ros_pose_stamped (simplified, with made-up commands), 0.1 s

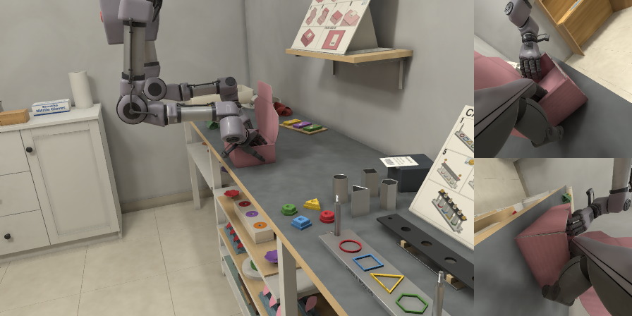R 381 -117 831, 66 7 -75, 0 100 9, 31, tips 15 24 124, 23 71 125, 5 70 125, -13 70 122, -33 70 109. L 358 111 828, 14 -9 -99, 0 100 -9, 27, tips 15 -26 124, 22 -69 125, 5 -68 126, -13 -68 121, -33 -69 109. Base. Camera 49 -1466 1318, 17 93 -33, 98 -21 -8
right_pose: {position: {x: 0.3807, y: -0.1168, z: 0.8313}, orientation: {x: 0.016, y: 0.934, z: 0.041, w: 0.354}}
right_gripper: {position: 0.0313}
right_thumb: {thumb_x: 0.0149, thumb_y: 0.0242, thumb_z: 0.1242}
right_index: {index_x: 0.0227, index_y: 0.0713, index_z: 0.1254}
right_middle: {middle_x: 0.0050, middle_y: 0.0697, middle_z: 0.1251}
right_ring: {ring_x: -0.0128, ring_y: 0.0697, ring_z: 0.1217}
right_little: {little_x: -0.0330, little_y: 0.0704, little_z: 0.1094}
left_pose: {position: {x: 0.3582, y: 0.1113, z: 0.8277}, orientation: {x: -0.006, y: 0.996, z: -0.044, w: 0.071}}
left_gripper: {position: 0.0274}
left_thumb: {thumb_x: 0.0147, thumb_y: -0.0260, thumb_z: 0.1240}
left_index: {index_x: 0.0224, index_y: -0.0685, index_z: 0.1255}
left_middle: {middle_x: 0.0050, middle_y: -0.0682, middle_z: 0.1257}
left_ring: {ring_x: -0.0127, ring_y: -0.0684, ring_z: 0.1214}
left_little: {little_x: -0.0327, little_y: -0.0692, little_z: 0.1094}
base: {forward: 0.0000, left: 0.0000, turn_left: 0.000}

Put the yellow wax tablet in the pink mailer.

right_pose: {position: {x: 0.3807, y: -0.1166, z: 0.8326}, orientation: {x: 0.014, y: 0.932, z: 0.042, w: 0.359}}
right_thumb: {thumb_x: 0.0150, thumb_y: 0.0239, thumb_z: 0.1242}
right_index: {index_x: 0.0226, index_y: 0.0710, index_z: 0.1254}
right_middle: {middle_x: 0.0050, middle_y: 0.0698, middle_z: 0.1251}
right_ring: {ring_x: -0.0124, ring_y: 0.0699, ring_z: 0.1217}
right_little: {little_x: -0.0330, little_y: 0.0707, little_z: 0.1094}
left_pose: {position: {x: 0.3582, y: 0.1110, z: 0.8279}, orientation: {x: -0.005, y: 0.996, z: -0.044, w: 0.071}}
left_gripper: {position: 0.0276}
left_thumb: {thumb_x: 0.0147, thumb_y: -0.0265, thumb_z: 0.1240}
left_index: {index_x: 0.0229, index_y: -0.0684, index_z: 0.1255}
left_middle: {middle_x: 0.0050, middle_y: -0.0683, middle_z: 0.1257}
left_ring: {ring_x: -0.0127, ring_y: -0.0685, ring_z: 0.1218}
left_little: {little_x: -0.0325, little_y: -0.0698, little_z: 0.1093}
